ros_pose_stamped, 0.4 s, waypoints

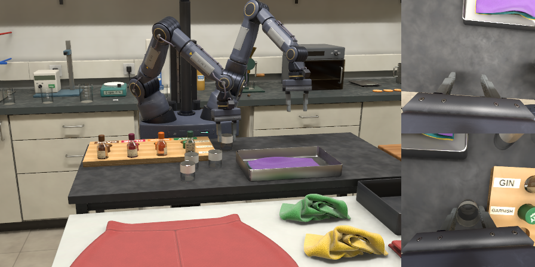R 400 116 55, 14 1 -99, 13 -99 0, 48. L 356 422 156, 17 0 -99, -1 -100 0, 59. Base. Camera 2005 -222 550, -95 14 -28, 15 99 -1
right_pose: {position: {x: 0.3998, y: 0.1161, z: 0.0546}, orientation: {x: -0.995, y: -0.065, z: -0.069, w: 0.002}}
right_gripper: {position: 0.0485}
left_pose: {position: {x: 0.3556, y: 0.4225, z: 0.1560}, orientation: {x: 0.996, y: -0.007, z: 0.086, w: 0.001}}
left_gripper: {position: 0.0595}
base: {forward: 0.0000, left: 0.0000, turn_left: 0.000}

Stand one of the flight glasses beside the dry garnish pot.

right_pose: {position: {x: 0.3904, y: 0.1049, z: 0.0911}, orientation: {x: -0.996, y: -0.065, z: -0.069, w: 0.002}}
right_gripper: {position: 0.0457}
left_pose: {position: {x: 0.3554, y: 0.4224, z: 0.1561}, orientation: {x: 0.996, y: -0.007, z: 0.087, w: 0.000}}
